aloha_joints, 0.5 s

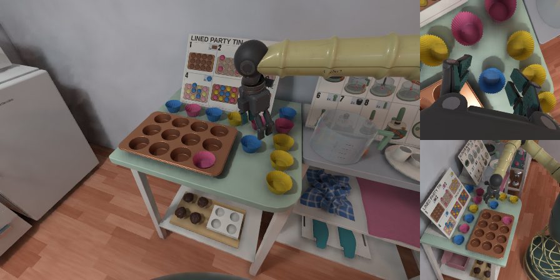R joints 118 32 75 113 101 91 -48, 659 -57 882, 14 -21 -97, -82 -57 0, 80. Torso joints 408. Head 9 41. Camera 133 13 1264, 74 12 -66, 16 -99 0
[2.056, 0.555, 1.311, 1.972, 1.767, 1.596, -0.836, 0.71, 0.408, 0.162, 0.720]

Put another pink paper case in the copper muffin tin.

[2.034, 0.661, 1.270, 1.837, 1.688, 1.601, -1.069, 0.71, 0.408, 0.163, 0.720]
